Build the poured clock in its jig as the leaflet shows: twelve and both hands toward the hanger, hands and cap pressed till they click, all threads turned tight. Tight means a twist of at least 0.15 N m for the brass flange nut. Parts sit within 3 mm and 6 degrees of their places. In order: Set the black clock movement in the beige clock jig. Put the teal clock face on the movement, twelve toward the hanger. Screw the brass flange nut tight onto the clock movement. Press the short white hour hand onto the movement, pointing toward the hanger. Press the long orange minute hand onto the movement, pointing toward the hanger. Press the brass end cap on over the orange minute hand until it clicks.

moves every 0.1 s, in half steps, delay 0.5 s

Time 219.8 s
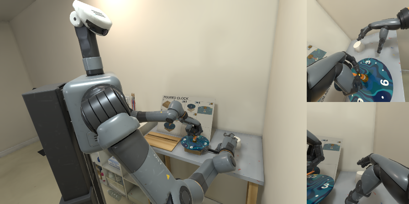C517 R580627433505560580571441539096t517487622i529604624m506607625r482607621e502591325 L549623452500600500401500485000t517467608i525444609m506456568r487458561e444589484

L498504500
hold
L502502502
hold
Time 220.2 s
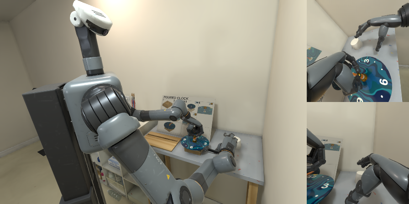C517 R581628433505560580571441539096t517487622i529604624m506607625r482607621e502591325 L550625451489599498402489485000t517467608i525444609m506456568r487458561e449589484

L498500500
hold
L498500498
L500500498
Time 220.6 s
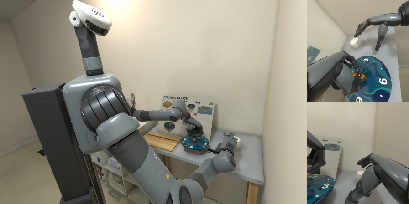C517 R580627433506560580571441539096t517487622i529604624m506607625r482607621e502591325 L550626451489599498402488485000t517467608i525444609m506456568r487458561e449589483

hold
L502500500
hold
hold
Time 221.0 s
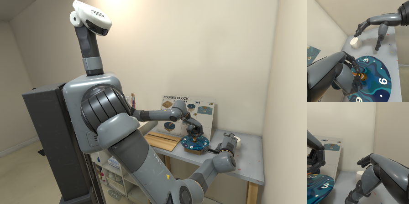C517 R580627433505560580571441539096t517487622i529604624m506607625r482607621e502591325 L550626451489599498402489485000t517467608i525444609m506456568r487458561e449589483

L500500502
Lt501496498i500502499m500500501
L500500500
hold
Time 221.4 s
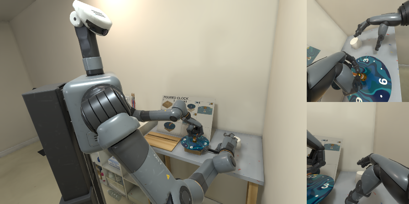C517 R580627433505560580571441539096t517487622i529604624m506607625r482607621e502591325 L550626451489599498402488485000t517467608i525444609m506456568r487458561e449589483

hold
hold
hold
hold
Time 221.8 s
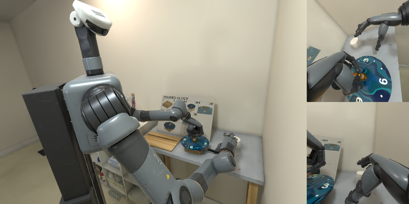C517 R580627433505560580571441539096t517487622i529604624m506607625r482607621e502591325 L550626452489599498402489485000t517467608i525444609m506456568r487458561e449589483

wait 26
L500502500
L500506500t501494497i500505497
L500510500t501492496i499507496m500500498r500500499
L500514500t501490495i499508495m500500497r500500497
L498516500t502488495i499510495
L498516500t503486494i499511494m500500497r500499497
L500516500t503484493i499512493
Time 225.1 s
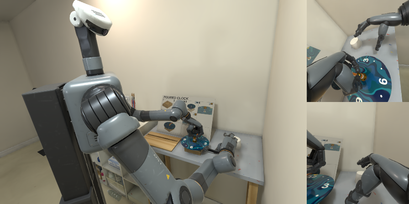C517 R580627433506560580571441539096t517487622i529604624m506607625r482607621e502591325 L550626452489599498402489485000t517467608i525444609m506456569r487458561e449589483

L500518500t504483492i499514492
Lt504482491i499515491
L500512500m500499499
L500508500
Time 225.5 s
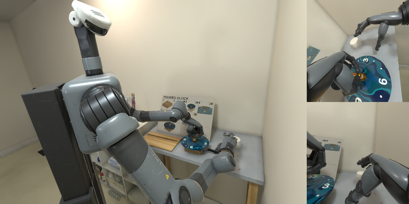C517 R580627433506560580571441539096t517487622i529604624m506607625r482607621e502591325 L550627451490599498402489485000t516467607i525444609m506456566r487458558e449589483

L500502500
L498498500
L498496500
L500494500t504483491i499514491
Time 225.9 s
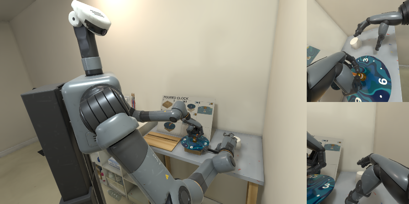C517 R580627433506560580571441539096t517487622i529604624m506607625r482607621e502591325 L550627451490599498402490485000t516467607i525444609m506456564r486457557e449589483

L500494500t503488494i499510494r500500499
Lt502491495i499508495
hold
L500498500
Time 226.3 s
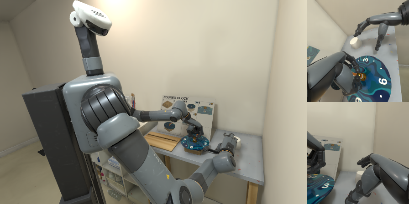C517 R581628433505560580571441539096t517487622i529604624m506607625r482607621e502591325 L550626451489599498402489485000t516467608i525444610m506455563r486457557e449589483

hold
hold
hold
hold
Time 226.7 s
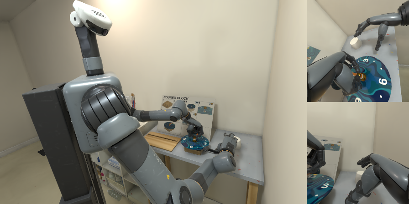C517 R581627433506560580571441539096t517487622i529604624m506607625r482607621e502591325 L550626451489599498402489485000t516466608i525444610m506455563r486457556e449589483

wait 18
Lt503491496
hold
hold
hold
hold
hold
hold
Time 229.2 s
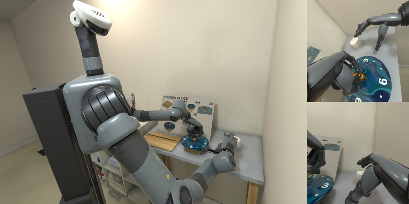C517 R581627433505560580571441539096t517487622i529604624m506607625r482607621e502591325 L550626451489599498402489485000t516466608i525444610m506455563r486457556e449589483

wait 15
L500502500
L500504500t502493496i499506496
L498504500t501498499i500502499
Lt500501500i500499500
Lt500501500i500498500
Lt500502500i500497500
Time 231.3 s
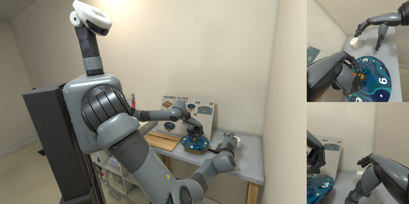C517 R581627433505560580571441539096t517487622i529604624m506607625r482607621e502591325 L550626451489599498402489485000t517466608i525444610m506455563r486457556e449589483

Lt500503500i500497500
L500500500t500506500i500493500m500501502r500501502
Lt501504500m500500506r500501505
Lt501502500m500500506r500501505
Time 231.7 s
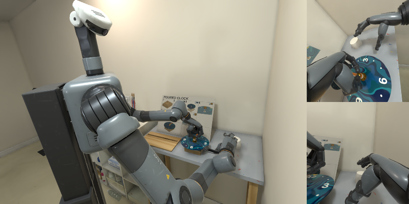C517 R580627433505560580571441539096t517487622i529604624m506607625r482607621e502591325 L550626452489599498402489485001t516467608i525444610m506455563r486457556e449589483

Lm500500506r500501505
Li500500499m500500505r500501505
Lm500501505r500501505
R498498498 L500496500t500502500i500498500
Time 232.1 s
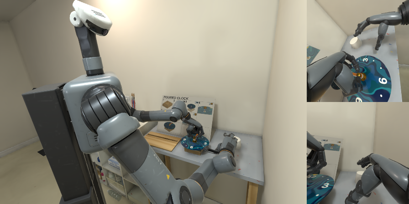C517 R580627433505560580571441539096t517487622i529604624m506607625r482607621e502591325 L550626452489599498402488485009t517472608i525437610m506455566r487458558e449589483

R492488486 L500478500t500507500i501492500
R487478472 L496458504500500498500t500502500i500497500
R483470463 L481454521502500494500t500506501i501494500
R479466459 L466458545502502488500t500509501i501491500
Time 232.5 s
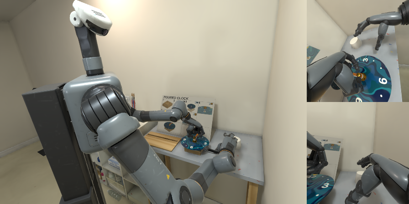C517 R580627433505560580571441539096t517487622i529604624m506607625r482607621e502591325 L550626452489599498402489485010t517472608i526436609m506456573r487460565e449589483

R477464457 L450466570502502486500t500515507i501486508
R477466459 L441472586500500486500t500515512i501484515
R481472465 L441480590500500492500t500518513i501486513e407464539
R487478474 L445486586t500517508i502484507
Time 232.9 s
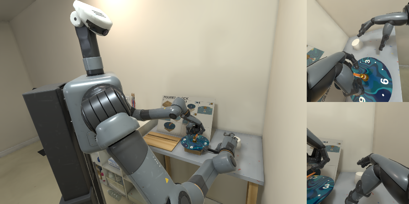C517 R578624428506560580571441539096t517487622i529604624m506607625r482607621e500590318 L549619453491600499402491484017t517477608i526431609m506456575r487460566e447588485

R494488486500498500500 L458490569t500515502i501486501
L472494547t500509499i501490499
L487496524t500506498
Lt500503499
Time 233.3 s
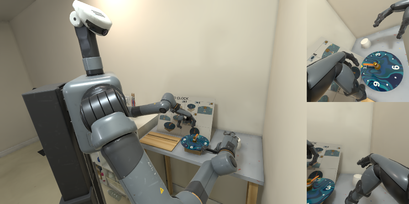C517 R574616419506560580571441539096t517487622i529604624m506607625r482607621e496588307 L537613471500600500401500485046t517496621i528410623m506456575r487460566e429583493

hold
L500500500
hold
hold
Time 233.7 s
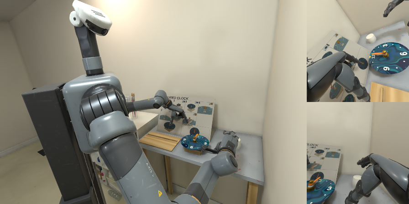C517 R573615417505560580571441540096t517487622i529604624m506607625r482607621e496586305 L531611481500600500401500486068t517511622i529396624m506456575r487460566e419578497

hold
hold
hold
hold
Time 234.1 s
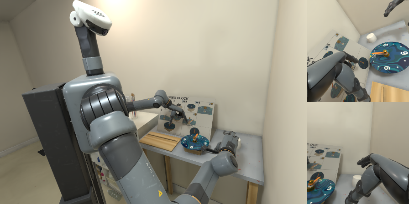C517 R573615417505560580571441540096t517487622i529604624m506607625r482607621e496586305 L531611481500600500401500485070t517513622i529396624m506456575r487460566e419578497

hold
hold
hold
hold
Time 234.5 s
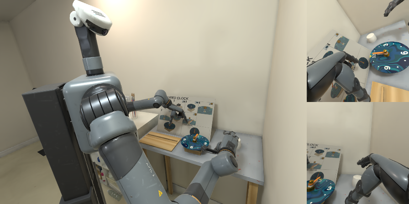C517 R573615417505560580571441540096t517487622i529604624m506607625r482607621e496586305 L531611481500600500401500485070t517513622i529396624m506456575r487460566e420578497

hold
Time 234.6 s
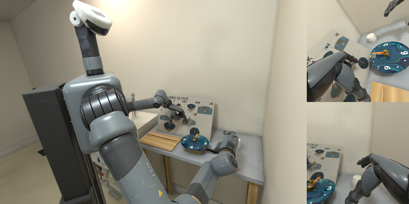C517 R573615417505560580571441540096t517487622i529604624m506607625r482607621e496586305 L531611481500600500401500485070t517513622i529396624m506456575r487460566e420578497

hold
hold
hold
hold
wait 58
done
